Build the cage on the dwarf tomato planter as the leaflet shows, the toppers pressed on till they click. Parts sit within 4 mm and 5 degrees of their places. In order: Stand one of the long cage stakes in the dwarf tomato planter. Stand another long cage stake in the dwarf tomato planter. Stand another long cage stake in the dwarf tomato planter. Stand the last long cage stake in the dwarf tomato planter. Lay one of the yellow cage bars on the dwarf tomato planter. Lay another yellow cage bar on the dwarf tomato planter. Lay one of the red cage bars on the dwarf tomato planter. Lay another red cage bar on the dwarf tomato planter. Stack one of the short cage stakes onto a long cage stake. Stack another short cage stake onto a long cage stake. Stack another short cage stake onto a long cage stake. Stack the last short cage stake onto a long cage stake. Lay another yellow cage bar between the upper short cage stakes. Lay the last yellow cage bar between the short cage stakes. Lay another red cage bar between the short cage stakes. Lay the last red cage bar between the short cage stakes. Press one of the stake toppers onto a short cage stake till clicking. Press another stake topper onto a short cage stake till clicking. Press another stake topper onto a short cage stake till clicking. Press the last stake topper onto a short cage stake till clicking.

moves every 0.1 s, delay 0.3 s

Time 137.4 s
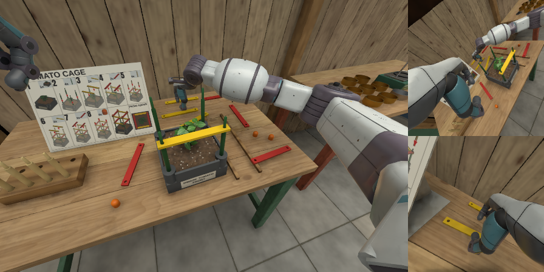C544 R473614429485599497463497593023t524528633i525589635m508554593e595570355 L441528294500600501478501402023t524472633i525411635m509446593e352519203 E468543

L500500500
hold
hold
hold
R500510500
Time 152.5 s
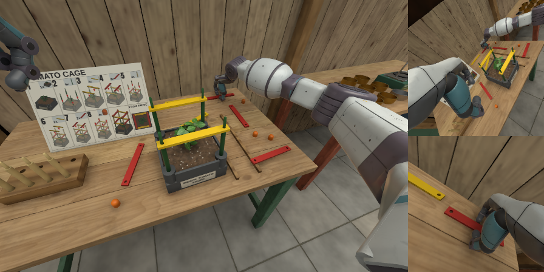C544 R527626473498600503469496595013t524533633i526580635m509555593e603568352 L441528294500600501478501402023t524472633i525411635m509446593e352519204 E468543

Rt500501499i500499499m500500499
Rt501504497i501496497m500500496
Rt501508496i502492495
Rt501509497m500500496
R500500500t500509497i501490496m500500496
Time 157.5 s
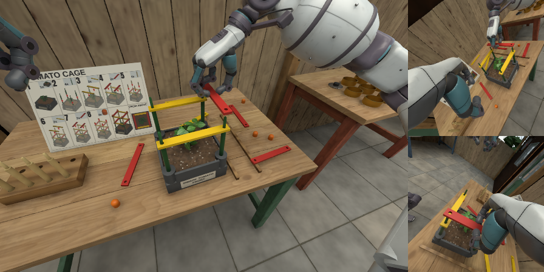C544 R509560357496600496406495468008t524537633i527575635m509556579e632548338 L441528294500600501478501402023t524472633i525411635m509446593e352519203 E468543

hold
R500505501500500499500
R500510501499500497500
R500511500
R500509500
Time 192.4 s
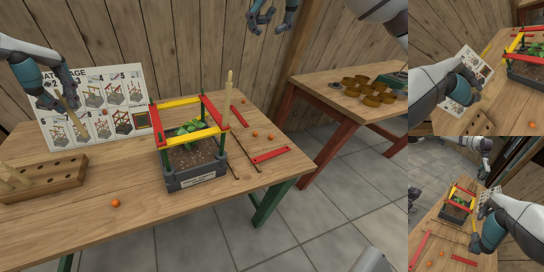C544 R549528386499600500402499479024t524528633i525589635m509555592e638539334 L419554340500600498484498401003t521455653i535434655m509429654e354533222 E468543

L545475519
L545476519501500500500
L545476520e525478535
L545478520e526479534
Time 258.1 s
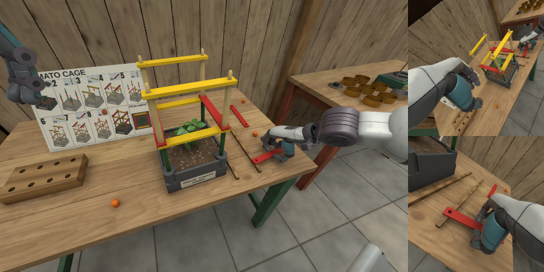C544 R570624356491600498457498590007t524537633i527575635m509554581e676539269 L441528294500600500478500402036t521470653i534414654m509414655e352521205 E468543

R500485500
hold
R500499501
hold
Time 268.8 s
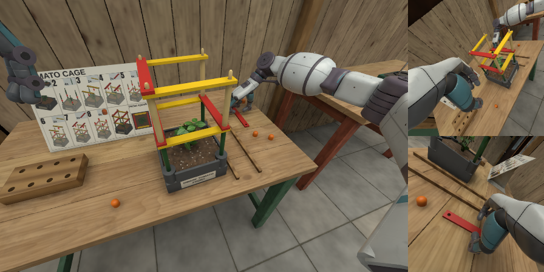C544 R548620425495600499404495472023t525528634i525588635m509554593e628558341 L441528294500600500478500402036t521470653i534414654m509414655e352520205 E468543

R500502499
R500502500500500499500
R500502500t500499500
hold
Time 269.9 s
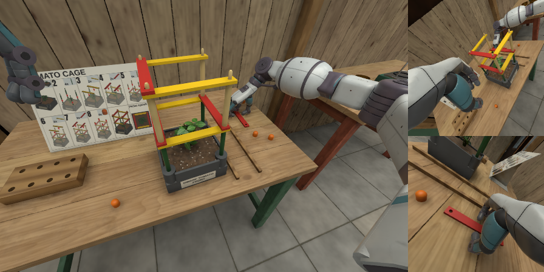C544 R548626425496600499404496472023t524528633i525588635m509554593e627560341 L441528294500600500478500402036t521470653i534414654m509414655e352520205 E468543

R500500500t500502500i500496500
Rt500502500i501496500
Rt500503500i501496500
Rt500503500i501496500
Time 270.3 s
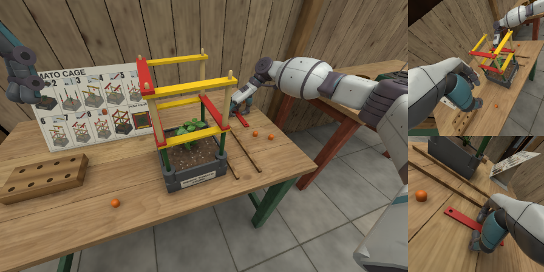C544 R548626425496600499404496472016t524532633i526582635m509554593e627560341 L441528294500600500478500402036t521470653i534414654m509414655e352520205 E468543

Rt500503500i500496500
Rt500499500i500501500
Rt500502499i500498499m500500499
Rt500506497i501494497m500499496
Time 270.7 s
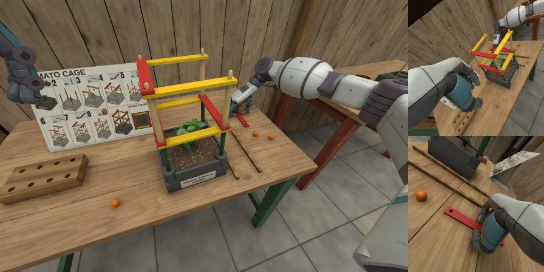C544 R548626425496600499404496472010t524535633i527578635m509554593e627560341 L441528294500600500478500402036t521470653i534414654m509414655e352520205 E468543

Rt501510496i502491496
Ri501492497m500500496
R500497500t501509497i501490496m500500496
R500492500m500500496
R500484500t501510497m500500496
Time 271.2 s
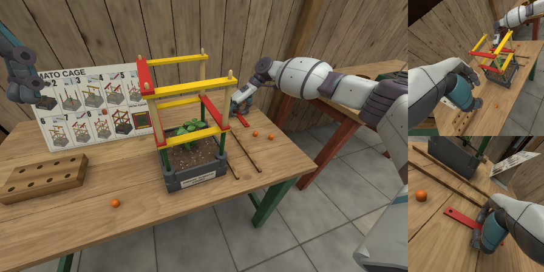C544 R548626425496600499404496472007t524537632i527576634m509554589e627560341 L441528294500600500478500402036t521470653i534414654m509414655e352520205 E468543

R500478500m500500496e503490499
R500478500
R500481500t501510496m500500496
R500489500
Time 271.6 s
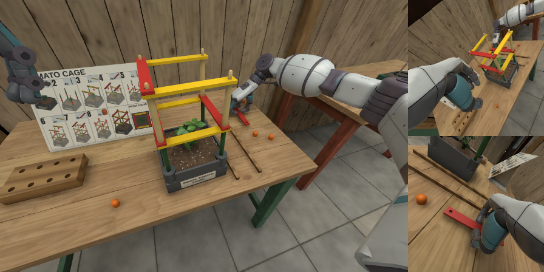C544 R548621425496600499404496472008t524537633i527576635m509554584e627559341 L441528294500600500478500402036t521470653i534414654m509414655e352520205 E468543

hold
Rm500502499
hold
hold
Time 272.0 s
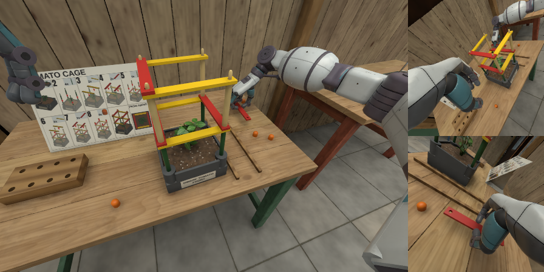C544 R548614424496600499404496472007t524537633i526576635m509554580e628556341 L441528294500600500478500402036t521470653i534414654m509414655e352520205 E468543

R497490495
R493478489
R490466482
R488459478
R486456476499499500500e509487494
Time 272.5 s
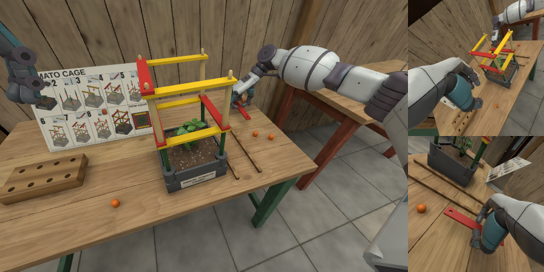C544 R547612423496600499404496472008t524537633i526576635m509556579e628555340 L441528294500600500478500402036t521470653i534414654m509414655e352520205 E468543

R486455476e507485496
R486456476
R486455477499499501500
R486455476
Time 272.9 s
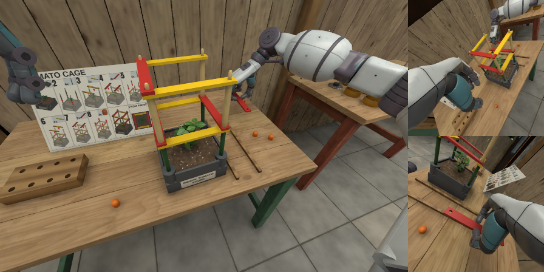C544 R541594414497600499404497471008t524537633i526576635m509556579e633551338 L441528294500600500478500402036t521470653i534414654m509414655e352520205 E468543

R486456476499499500500
R486455476499499500500
R486455477498499500500e495491504
R486455477e494489505
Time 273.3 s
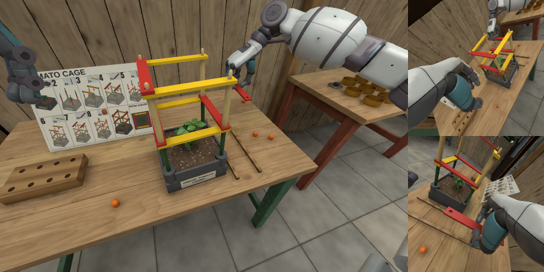C544 R536575403496600499405496470008t524537633i526576635m509556579e635546337 L441528294500600500478500402036t521470653i534414654m509414655e352520205 E468543

R486456476499499500500e494489505
R486457475e494490505
R484458474499498500500
R482462470
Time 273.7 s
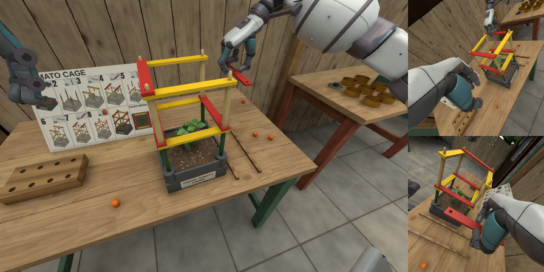C544 R529556393497600498405496469008t524537633i526576635m509556579e633542338 L441528294500600500478500402036t521470653i534414654m509414655e352520205 E468543

R480467465
R479472462499499500500
R477474461499498501500
R477477460498498501500e489491507
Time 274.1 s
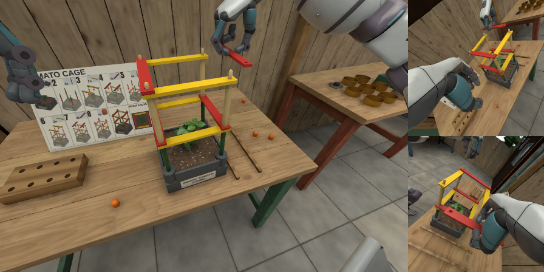C544 R523538380497600497406496467008t524537633i526576635m509556579e630538341 L441528294500600500478500402036t521470653i534414654m509414655e352520205 E468543

R478482462e490491506
R484496473499499500500e497496502
R492510486
R498511495
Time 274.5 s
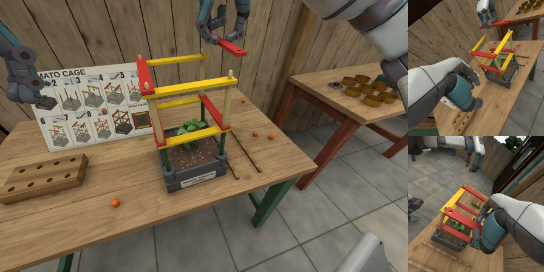C544 R513528363497600496406496465008t524537633i526576635m509556579e625535343 L441528294500600500478500402036t521470653i534414654m509414655e352520205 E468543

hold
hold
hold
hold
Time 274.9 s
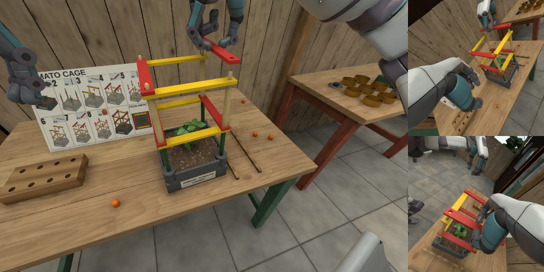C544 R509530357497600496406496465008t524537633i526576635m509556579e625534344 L441528294500600500478500402036t521470653i534414654m509414655e352520205 E468543

R500501500
hold
hold
R500505500
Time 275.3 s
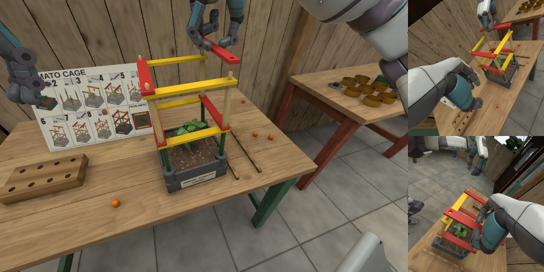C544 R509530357497600496407496465008t524537633i526576635m509556579e625534344 L441528294500600500478500402036t521470653i534414654m509414655e352520205 E468543

R500511501499500498500
R500511501
R500509500
R500507500
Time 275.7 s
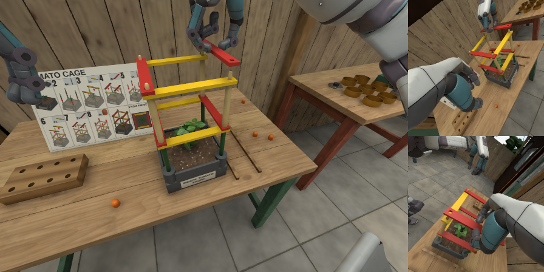C544 R510532357497600495407496465008t524537633i526576635m509556579e625535344 L441528294500600500478500402036t521470653i534414654m509414655e352520205 E468543

R500506500
R500504500
hold
hold
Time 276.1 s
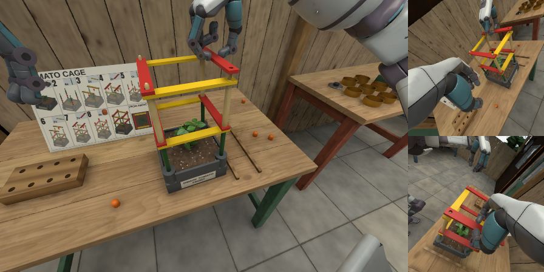C544 R510536357499600495406497465008t524537633i526576635m509556579e626536343 L441528294500600500478500402036t521470653i534414654m509414655e352520205 E468543

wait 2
R500505500t500505498i501495498
R500509500t499500500i500499500
Rt500499500i500501500
hold
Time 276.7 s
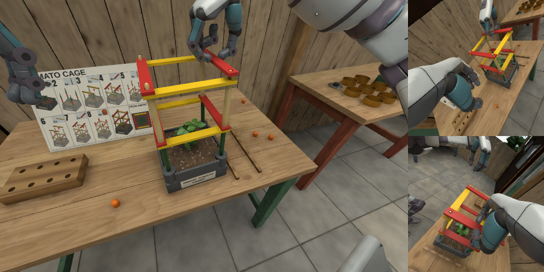C544 R510537357499600495406497465008t524537633i526576635m509556579e626536343 L441528294500600500478500402036t521470653i534414654m509414655e352520205 E468543

R500500499t501499500i500501500
Rt500498500i500501500
Rt500494500i499506500m500500501
Rt500491501i499510499m500499506
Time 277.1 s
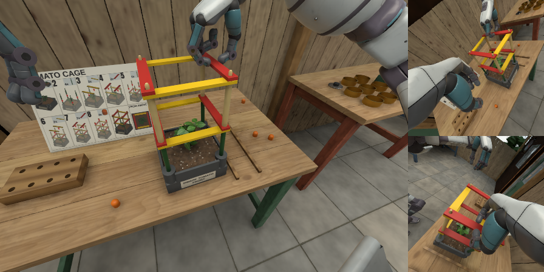C544 R510539357499600495406497465010t524536633i526577635m509556579e627537343 L441528294500600500478500402036t521470653i534414654m509414655e352520205 E468543

Rt500493500i499510500m500498509
Rt500498500m500498509
R500498500m500500507 L500502500t500502500i500498500m500498500
R501488501m500501505 L499512502500501500500t500503500i500497500m500497500
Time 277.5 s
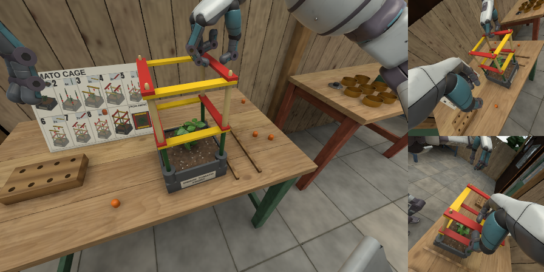C544 R510539357499600495406497465016t524532633i526581635m509556580e627537343 L441528294500600500478500402036t521470653i534414654m509414655e352520205 E468543

R503476503 L498525504
R514471511501502500500 L496539506499501500500
R526473520501503500500e508491494 L496549507499502500500e496523492
R537481528501504500500e515494489 L497553508500503500500
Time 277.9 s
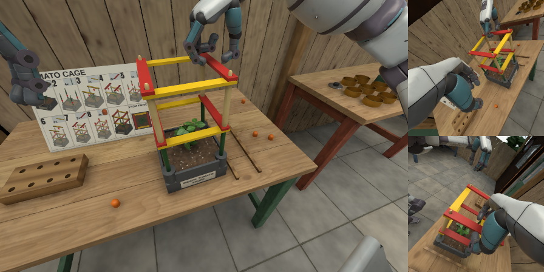C544 R510538357499600495406497465023t524528634i525589635m509554590e626537343 L441529294500600500478500402038t521471653i534413654m509413655e351522205 E468543

R542489530502504499500e517498487 L497552508500503500500
R544496531502505499500e519501485 L496553508500502500500
R544500532502505499500e518500485 L496553508500502500500
R543504532502504499500 L496553508500502500500
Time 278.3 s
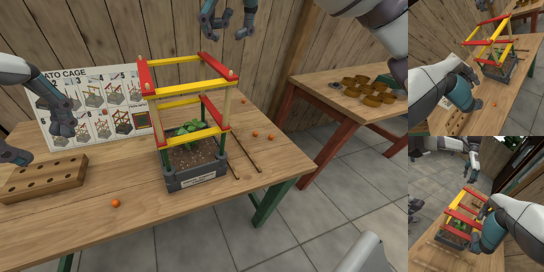C544 R520526365498600496405497468023t524528634i525589635m509555592e629534341 L440549298500600499475499403042t521473653i534411654m509411655e350531203 E468543

R541506530502504499500 L496553509500502501500
R533507524501504499500 L496553508500502501500
R523505517 L497553508500502500500e501524495
R512503509501501499500 L496552508500502500500e502522497
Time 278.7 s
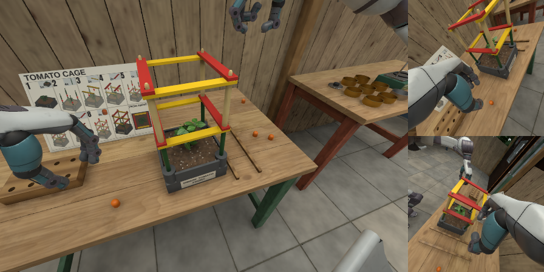C544 R539525378498600499403498475023t524528634i525589635m509555592e637534335 L438572301500600498472498404042t521473653i534411654m509411655e349543200 E468543

L496550508500502500500e503522499
L497541506500502500500
L498528504
L499514502
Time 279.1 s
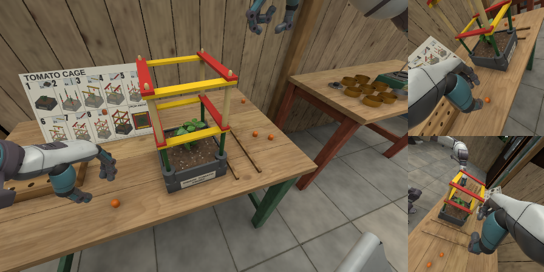C544 R549527386498600499402498478023t524528634i525589635m509555592e640535332 L436595305499600497469497405042t521473653i534411654m509411655e350554199 E468543

L500504500
L500500500
hold
hold
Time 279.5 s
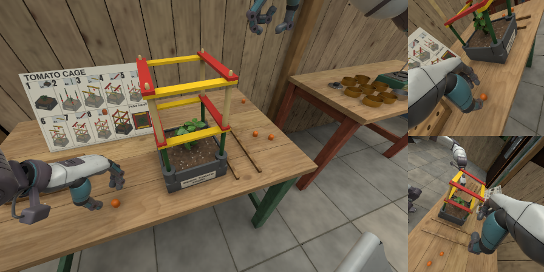C544 R550527386499600500402499479023t524528634i525589635m509555592e640535332 L435608307499600497467497406042t521473653i534411654m509411655e351560199 E468543

L500507500
L500515500
L500522500
L499524500t500498500i500501500m500502500
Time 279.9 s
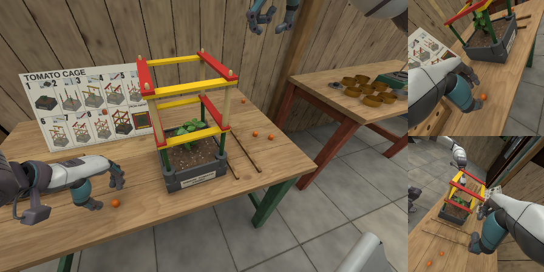C544 R550527386499600500402499479023t524528634i525589635m509555592e640535332 L435608307499600497467497406042t521473653i534411654m509411655e351561199 E468543

L500521500t500494500i500505500m500506500
L500515500
L500507500t500495500i500505500m500506500
Lt500496500i500505500m500506500
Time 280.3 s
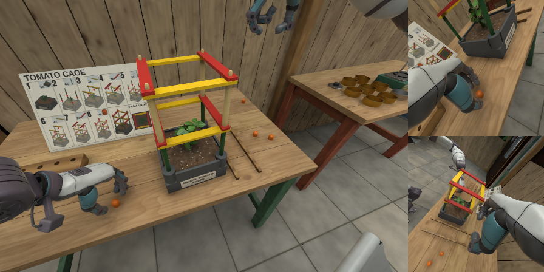C544 R550527386499600500402499479023t524528634i525589635m509555592e640535332 L435617307499600497467497406040t521472653i534412654m509412655e351565198 E468543

Lt500496500i500505500m500506500
Li500505500m500506499
Lt500496500i500505500m500506499
Lt500496500i500505500m500505500
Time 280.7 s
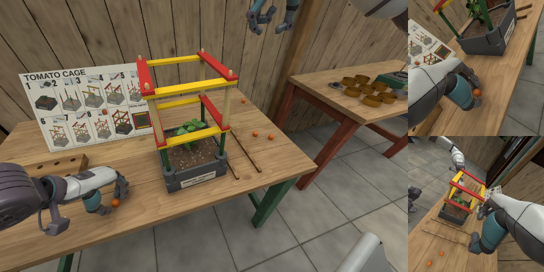C544 R550527386499600500402499479023t524528634i525589635m509555592e640535332 L435620307499600497467497406026t521466653i534419655m509420655e352567197 E468543

Lt500496500i500505500m500504500
L500499500t500501500i499505500m500499500
L500490500t500501500i499505500m500499500e498491501
L500480500t500496499i499501499m500502499
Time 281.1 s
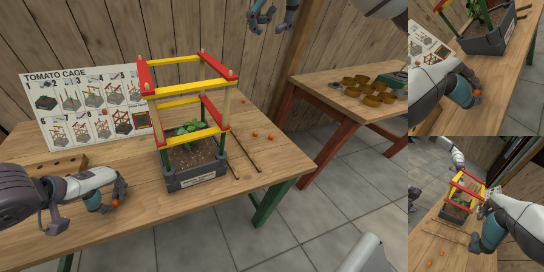C544 R550527386499600500402499479023t524528634i525589635m509555592e640535332 L435620307499600497467497406016t522462653i534425655m509426655e352567197 E468543

L500474500t501491498i500501499m500504499
L500475500t501489498i500501499m500505499
L500484500i500503499
L500495500i499504499m500505498
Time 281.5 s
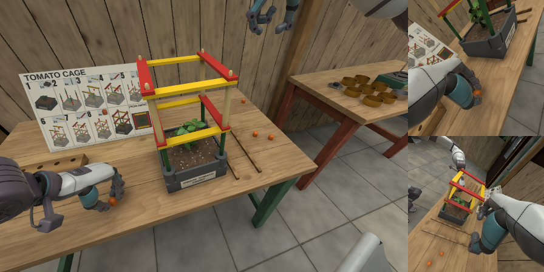C544 R550528386499600500402499479023t524528634i525589635m509555592e640535332 L435616307499600498467497406016t521463654i533428655m509426654e351564198 E468543

Lt500492498
hold
Lm499505498
Lt500491498
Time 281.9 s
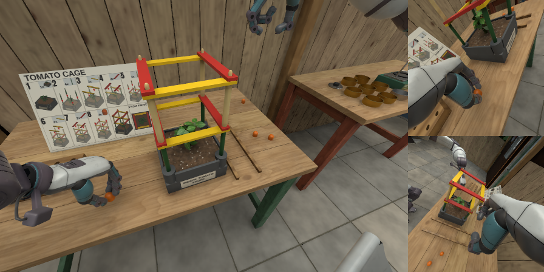C544 R550528386499600500402499479023t524528634i525589635m509555592e640535332 L435609307499600497467497406013t522460653i534427655m509427655e351561198 E468543

hold
hold
L504488502t500490497i499505498
L509475504
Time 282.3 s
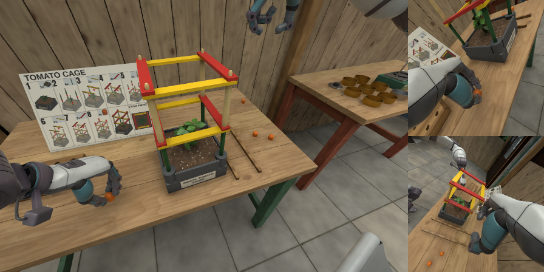C544 R550528386499600500402499479023t524528634i525589635m509555592e640535332 L435609307499600497467497406013t522460653i534427655m509427655e351561198 E468543

L514462505m500506498e500482521
L516454506e501477526
L517449507t501489497m500506497e502475528
L518449507t501488497e504475530
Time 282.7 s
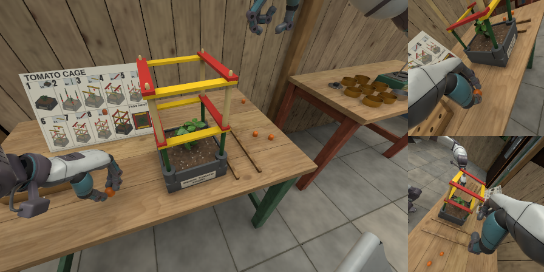C544 R550527386499600500402499479023t524528634i525589635m509555592e640535332 L438602308499600497467497406013t521460653i533427654m509427655e351560201 E468543

L518450506e506474531
L518450506e506473529
L518449507e507470528
R500500500 L518449507
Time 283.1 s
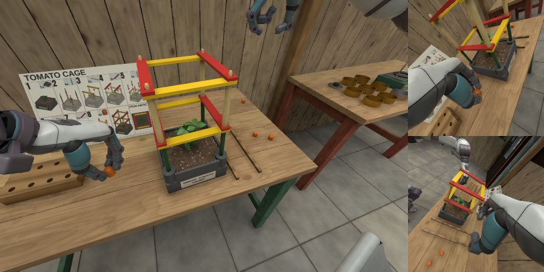C544 R550528386499600500402499479023t524528634i525589635m509555592e640535332 L445580311499600498467497406013t522460653i533427654m509428654e351549212 E468543

L518450507
L518450507
L518450507499500501500e513467527
Re500499501 L518449506e515464524
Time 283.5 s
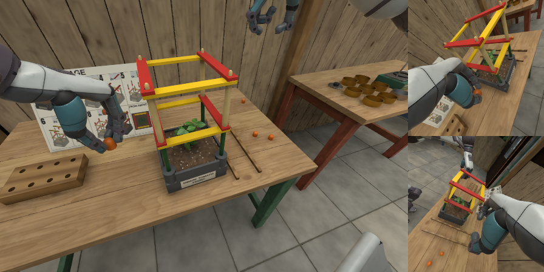C544 R549528386499600500402499479023t524528634i525589635m509555592e640535332 L453559313499600497467497406013t522460653i533427654m509427654e354537224 E468543

Re500500501 L519450507e516465523
L522452508e517467523
Re502500500 L529460510
L536470512500499500500
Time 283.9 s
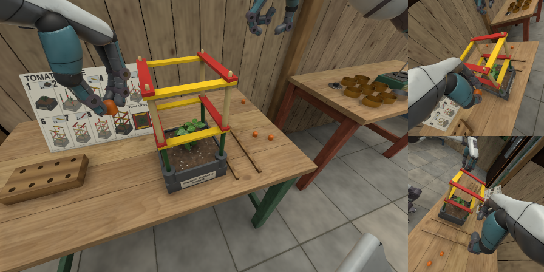C544 R549528386499600500402499479023t524528634i525589635m509555592e640536332 L461537316498600497467496406012t522460653i533427654m509427654e360524236 E468543

L530488511
L519503507
L507506503
hold
